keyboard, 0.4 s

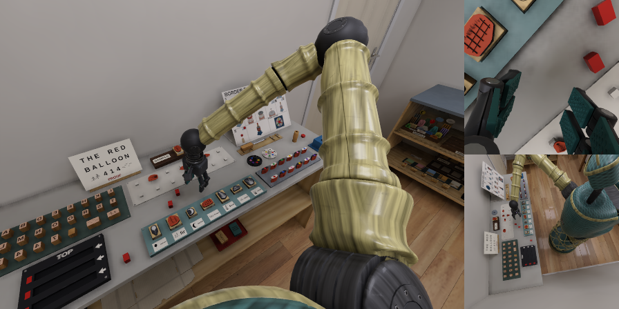R -148 623 561, -9 99 12, -87 -14 48, 60. Base. Head -40 40. Camera 682, 0 65 76, 100 0 0

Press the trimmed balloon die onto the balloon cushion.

> a12 r1 w20 e16 j3
